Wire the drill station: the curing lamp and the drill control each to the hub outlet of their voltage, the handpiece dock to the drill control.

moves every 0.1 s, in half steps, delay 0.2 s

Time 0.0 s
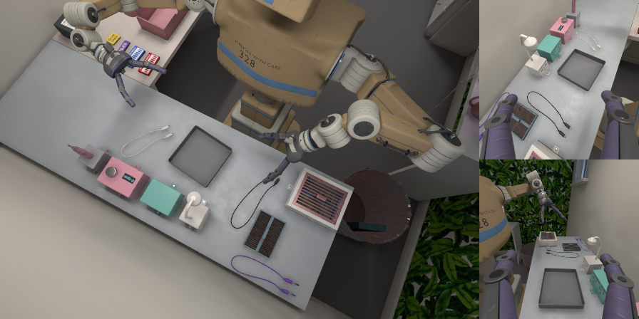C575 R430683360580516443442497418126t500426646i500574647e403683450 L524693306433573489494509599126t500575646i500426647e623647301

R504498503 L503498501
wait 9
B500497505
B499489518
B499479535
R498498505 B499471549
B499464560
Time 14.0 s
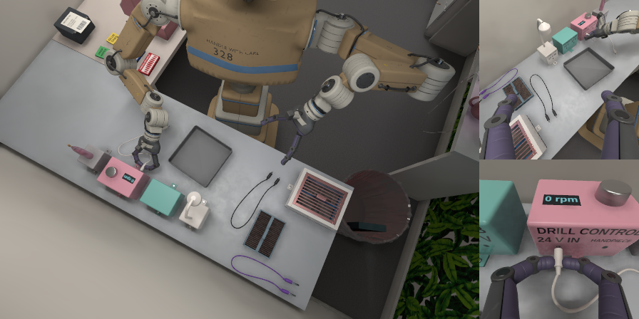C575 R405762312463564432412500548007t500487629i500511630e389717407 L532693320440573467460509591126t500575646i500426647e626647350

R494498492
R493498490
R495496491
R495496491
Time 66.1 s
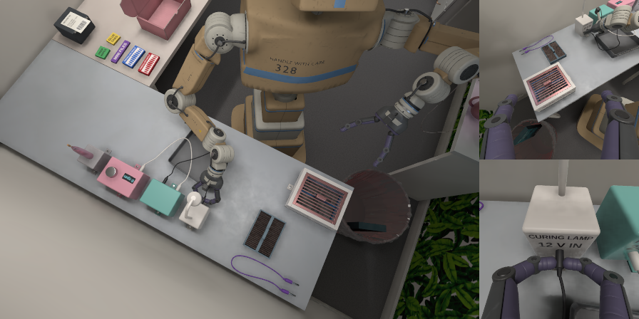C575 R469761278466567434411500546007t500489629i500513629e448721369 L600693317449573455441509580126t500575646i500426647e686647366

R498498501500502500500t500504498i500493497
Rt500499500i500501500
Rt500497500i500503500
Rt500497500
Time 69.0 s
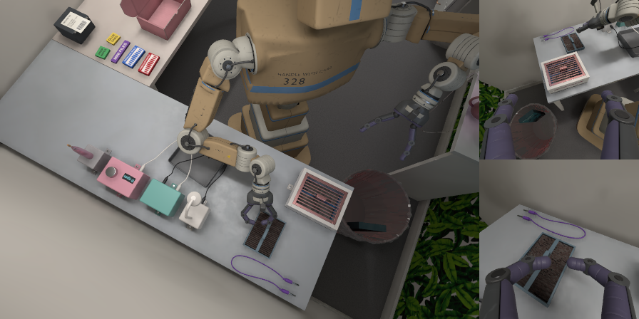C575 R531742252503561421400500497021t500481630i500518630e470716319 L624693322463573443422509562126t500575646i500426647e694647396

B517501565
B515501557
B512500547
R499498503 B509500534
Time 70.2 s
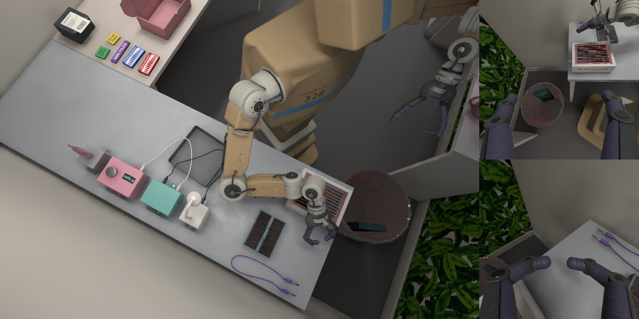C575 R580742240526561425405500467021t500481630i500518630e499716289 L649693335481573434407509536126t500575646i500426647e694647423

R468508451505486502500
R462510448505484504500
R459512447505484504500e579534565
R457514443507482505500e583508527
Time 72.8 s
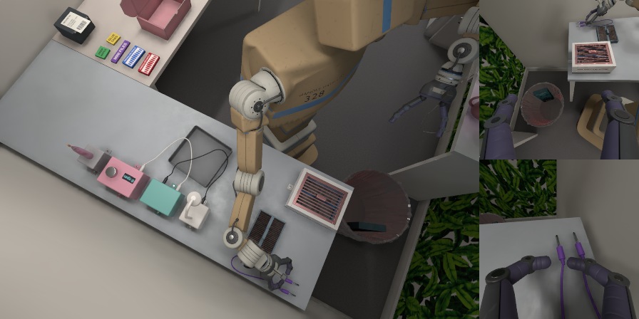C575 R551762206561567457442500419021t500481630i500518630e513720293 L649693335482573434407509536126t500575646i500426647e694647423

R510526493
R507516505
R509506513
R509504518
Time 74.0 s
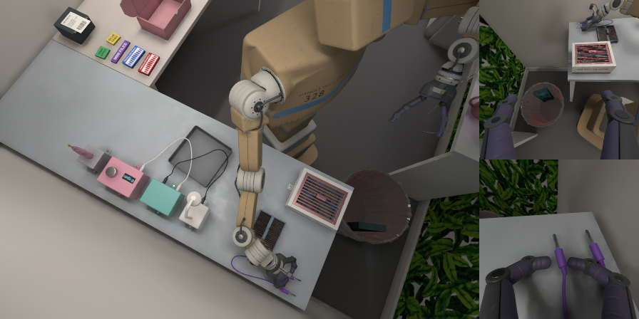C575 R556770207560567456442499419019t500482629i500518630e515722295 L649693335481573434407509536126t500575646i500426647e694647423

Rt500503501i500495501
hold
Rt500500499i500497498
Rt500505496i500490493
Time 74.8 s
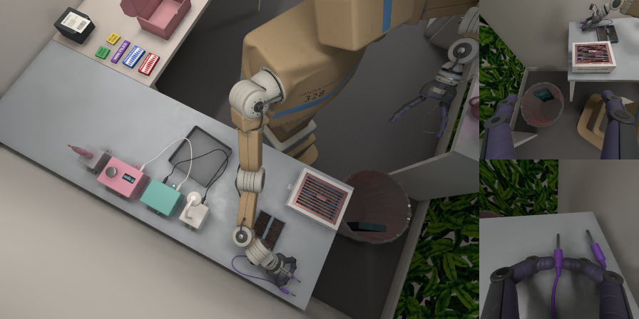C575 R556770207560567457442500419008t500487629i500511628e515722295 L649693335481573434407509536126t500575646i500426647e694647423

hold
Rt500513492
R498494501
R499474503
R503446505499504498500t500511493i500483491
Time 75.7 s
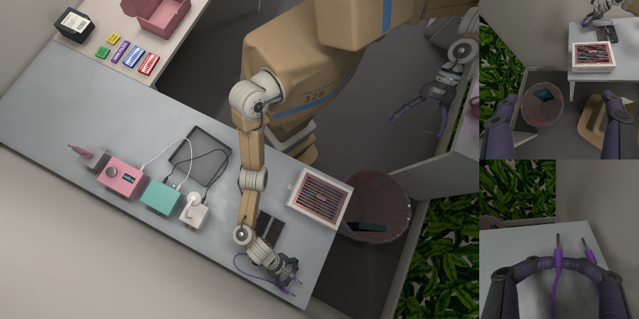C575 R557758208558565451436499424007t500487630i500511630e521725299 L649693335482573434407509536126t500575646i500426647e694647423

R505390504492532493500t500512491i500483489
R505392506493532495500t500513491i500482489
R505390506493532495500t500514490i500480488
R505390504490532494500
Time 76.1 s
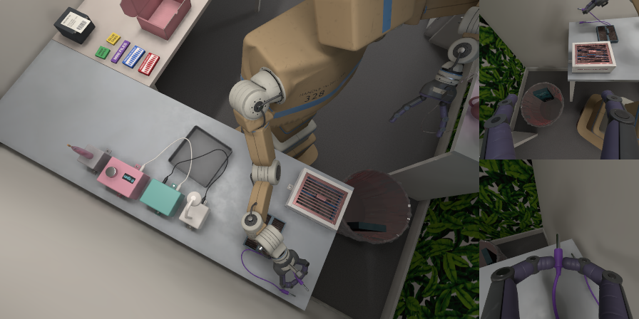C575 R558735209547560435420499441007t500487630i500511629e532725303 L649693335481573434407509536126t500575646i500426647e694647423

R503390505490532494500
R504394507491532496500
R506392508491532496500
R506394508489530497500
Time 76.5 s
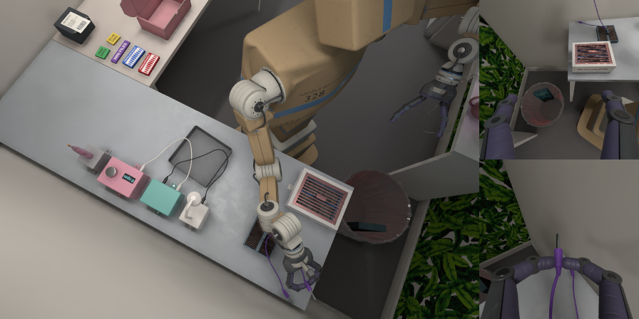C575 R559712209532554422408500462007t500487630i500511630e525724300 L649693335481573434407509536126t500575646i500426647e694647423

R506398508487522497500
R507398510485512497500e505448453
R508392512482498496500t500511493i500485493e533460472
R508394512482490496500t500508495i500491496e542470485
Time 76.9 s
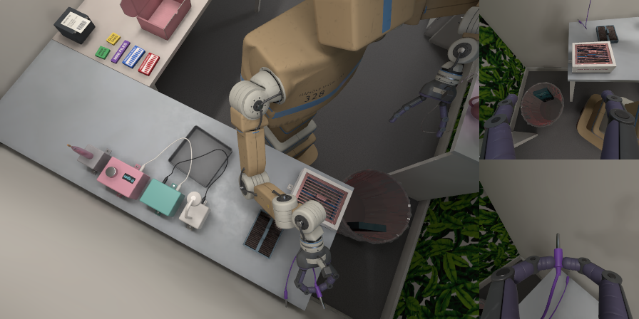C575 R560689210517546413402499481007t500487630i500511630e518713286 L649693335481573434407509536126t500575646i500426647e694647423

R509392513479486495500i500492497e546472490
R509394513477484494500i500491496
R510396515478486493500i500490495
R509396518478486493500t500509494i500488493
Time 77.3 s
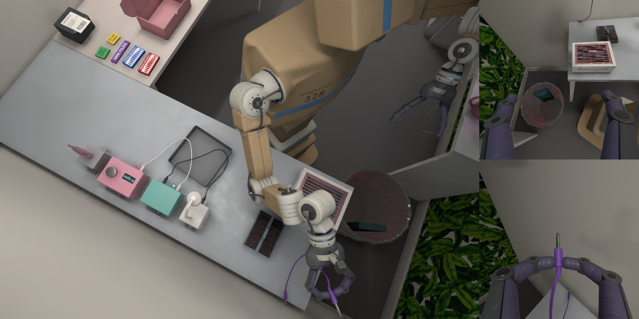C575 R562667213525533409403500474007t500487630i500511631e528707284 L649693335481573434407509536126t500575646i500426647e694647423

R511398521478486493500t500511493i500486492
R513398525478486493500t500512492i500484490
R517402529480486492500t500513491i500482489
R519402533479486490500t500514490i500480487
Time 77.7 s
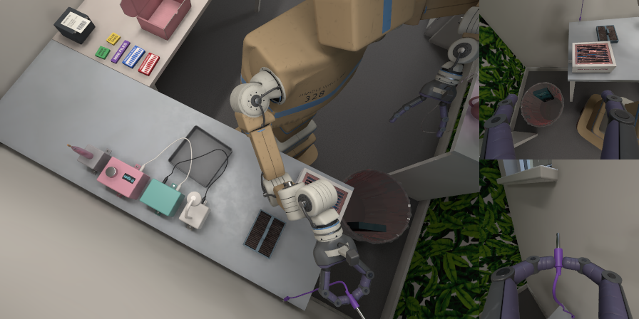C575 R565644216536517408407500463007t500487630i500511630e539697283 L649693335481573434407509536126t500575646i500426647e694647423

R522402538479486490500
R525406544479486490500
R527412549481488489500
R528416551484488490500
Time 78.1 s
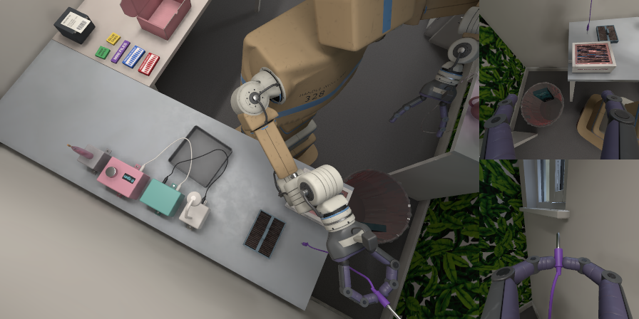C575 R570624223546502411411500454007t500487630i500511630e549687284 L649693335481573434407509536126t500575646i500426647e694647423

R524434542490492494500e513458500
R516454530t500511493i500485492e502464495
R506478517t500507495i500490495e495482494
Ri500491496e496496497
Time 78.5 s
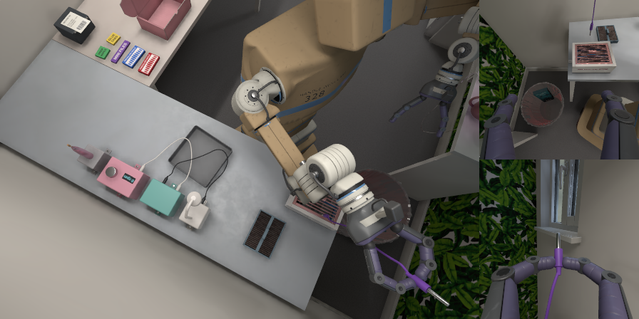C575 R576608233552491415414500448007t500487630i500511630e552678284 L649693335481573434407509536126t500575646i500426647e694647423

R496498502
hold
hold
hold
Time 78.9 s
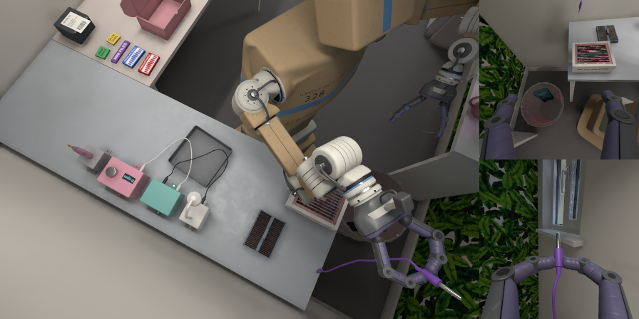C575 R577607234552491415415500448007t500487630i500511631e552677284 L649693335481573434407509536126t500575646i500426647e694647423

R494498501
hold
hold
hold
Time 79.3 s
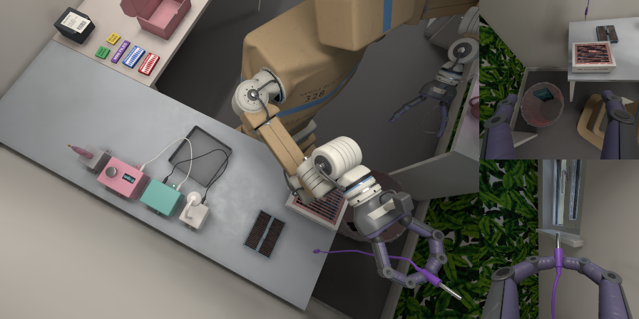C575 R577607234552491415415500448007t500487630i500511631e552678284 L649693335481573434407509536126t500575646i500426647e694647423

hold
hold
hold
hold
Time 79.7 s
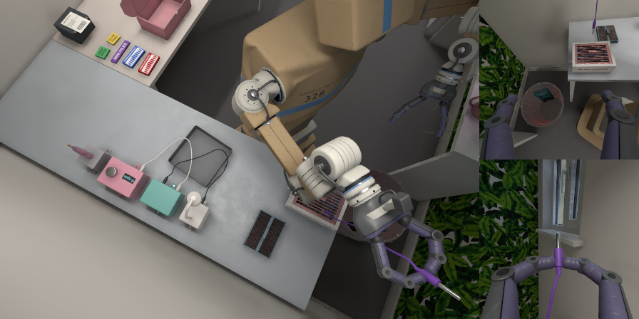C575 R577607234552491415415500448007t500487630i500511631e552678284 L649693335481573434407509536126t500575646i500426647e694647423

hold
hold
hold
hold
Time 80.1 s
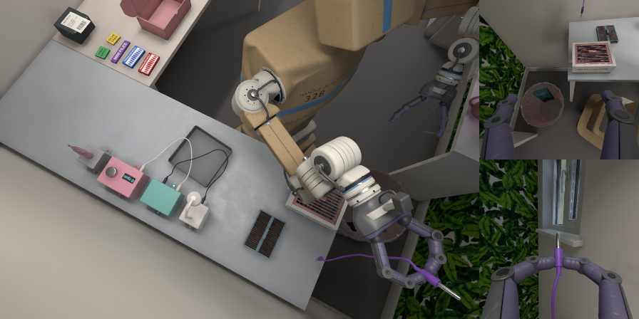C575 R577607234552491415415500448007t500487630i500511631e552678284 L649693335481573434407509536126t500575646i500426647e694647423

hold
hold
hold
hold
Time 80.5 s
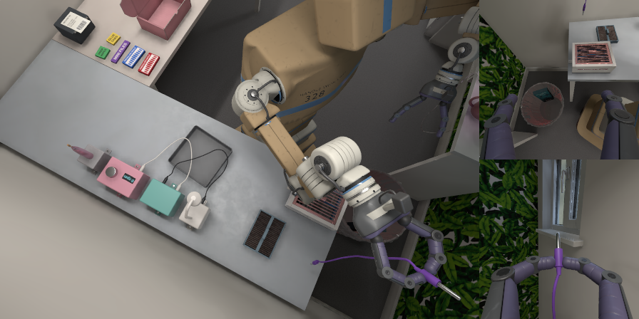C575 R577607234552491415415500448007t500487630i500511631e552678284 L649693335481573434407509536126t500575646i500426647e694647423

hold
hold
hold
hold
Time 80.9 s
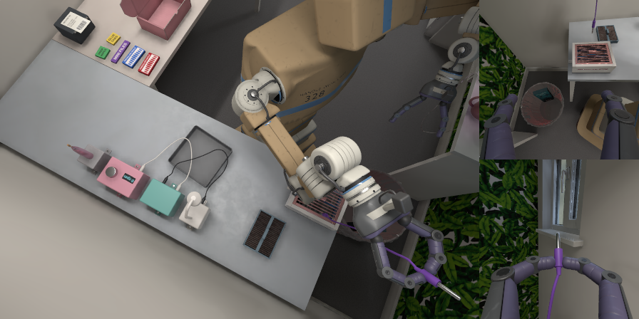C575 R577607234552491415415500448007t500487630i500511631e552678284 L649693335481573434407509536126t500575646i500426647e694647423

hold
hold
hold
hold
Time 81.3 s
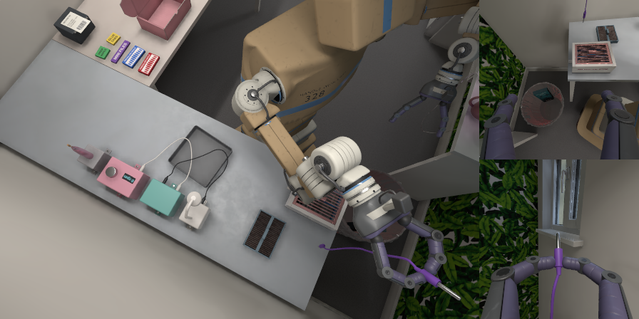C575 R577607234552491415415500448007t500487630i500511631e552678284 L649693335481573434407509536126t500575646i500426647e694647423

hold
hold
hold
hold
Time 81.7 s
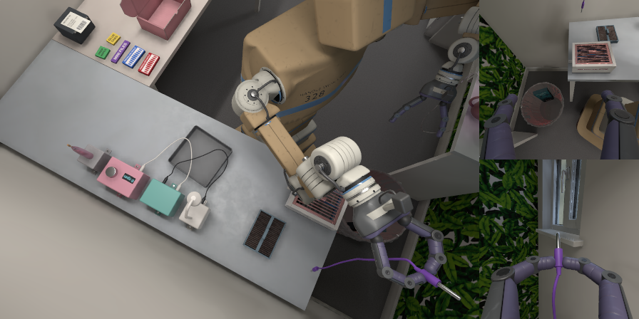C575 R577607234552491415415500448007t500487630i500511631e552678284 L649693335481573434407509536126t500575646i500426647e694647423

hold
hold
hold
hold
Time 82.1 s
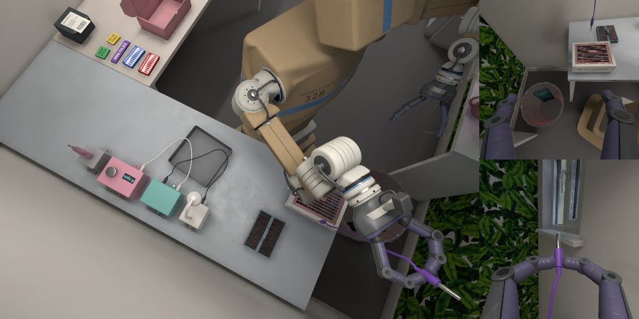C575 R577607234552491415415500448007t500487630i500511631e552678284 L649693335481573434407509536126t500575646i500426647e694647423

hold
hold
hold
hold
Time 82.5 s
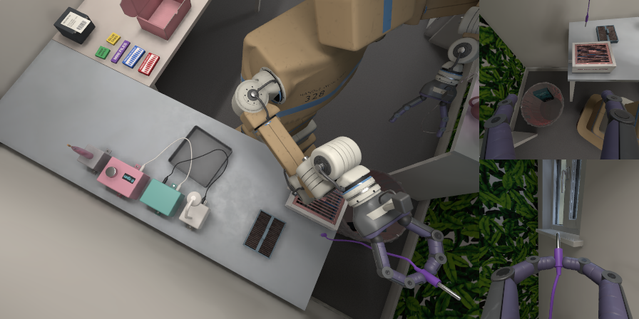C575 R577607234552491415415500448007t500487630i500511631e552678284 L649693335481573434407509536126t500575646i500426647e694647423

hold
hold
hold
hold
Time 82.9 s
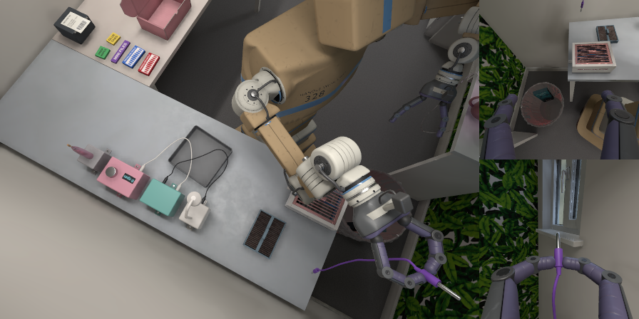C575 R577607234552491415415500448007t500487630i500511631e552678284 L649693335481573434407509536126t500575646i500426647e694647423

hold
hold
hold
hold
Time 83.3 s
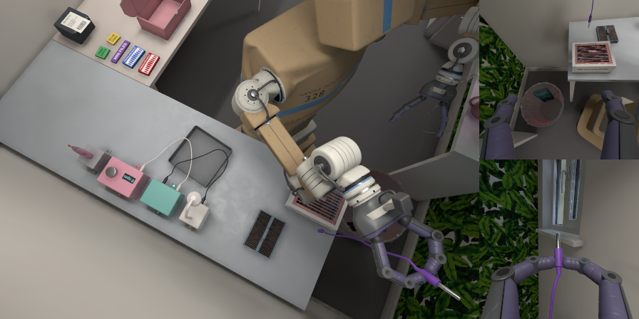C575 R577607234552491415415500448007t500487630i500511631e552678284 L649693335481573434407509536126t500575646i500426647e694647423

hold
hold
hold
hold
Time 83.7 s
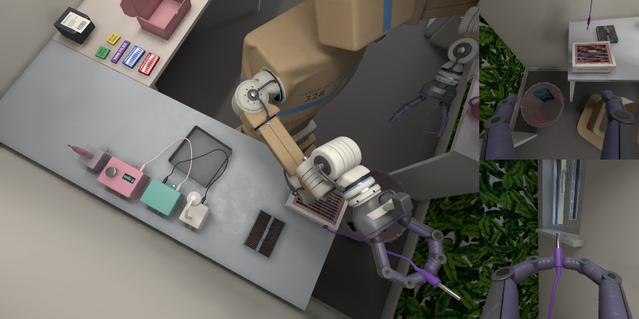C575 R577607234552491415415500448007t500487630i500511631e552678284 L649693335481573434407509536126t500575646i500426647e694647423

hold
hold
hold
hold
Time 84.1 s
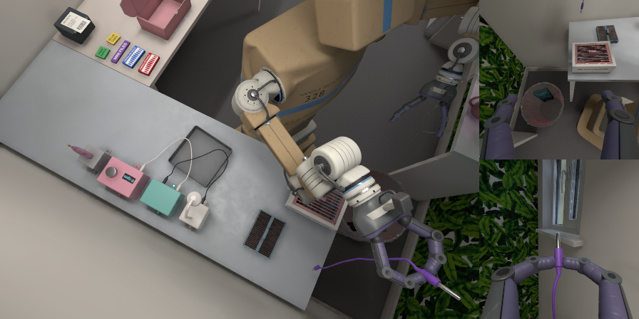C575 R577607234552491415415500448007t500487630i500511631e552678284 L649693335481573434407509536126t500575646i500426647e694647423

hold
hold
hold
hold
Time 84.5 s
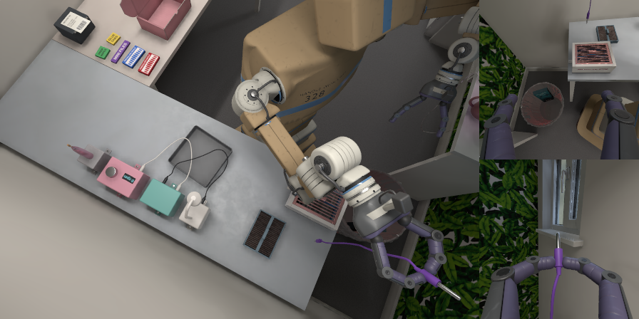C575 R577607234552491415415500448007t500487630i500511631e552678284 L649693335481573434407509536126t500575646i500426647e694647423

hold
hold
hold
hold
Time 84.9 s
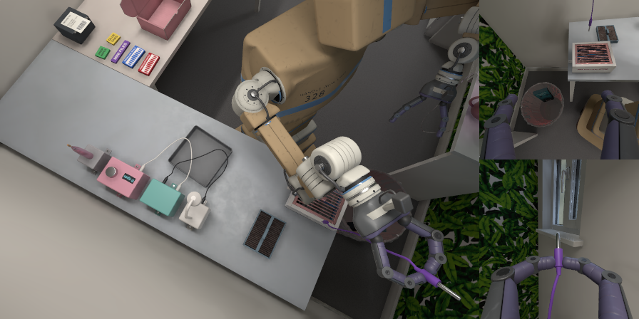C575 R577607234552491415415500448007t500487630i500511631e552678284 L649693335481573434407509536126t500575646i500426647e694647423

hold
hold
hold
hold
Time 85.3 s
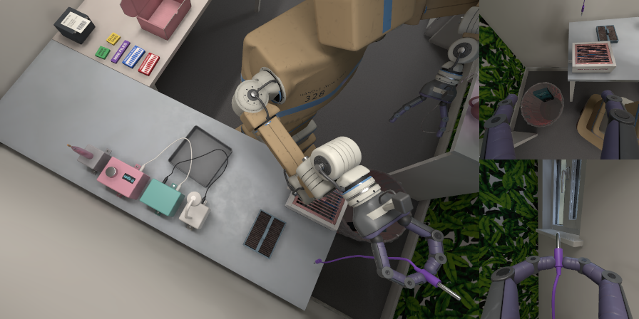C575 R577607234552491415415500448007t500487630i500511631e552678284 L649693335481573434407509536126t500575646i500426647e694647423

hold
hold
hold
hold
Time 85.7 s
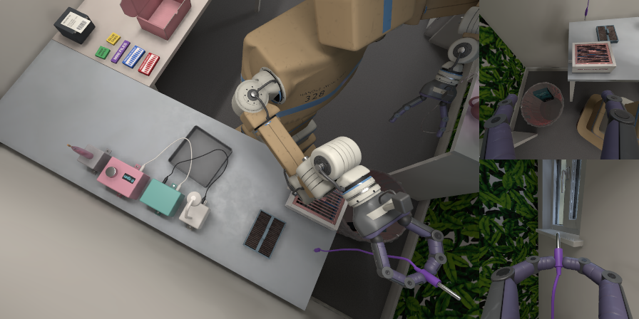C575 R577607234552491415415500448007t500487630i500511631e552678284 L649693335481573434407509536126t500575646i500426647e694647423

hold
hold
hold
hold
